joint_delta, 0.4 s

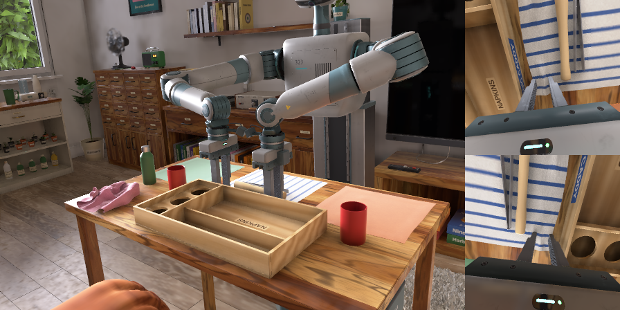R joints 85 23 -97 96 -96 83 -16, 603 -101 13, 0 0 -100, 100 0 0, 32. L joints 95 28 -113 99 92 -68 -21, 606 99 13, 0 0 -100, -100 0 0, 31. Torso joints 605. Base. Camera 1449 682 460, -73 -63 -28, -64 77 -6

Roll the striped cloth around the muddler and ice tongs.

R499500500499499499499496 L499501500499500501499496 B500500500
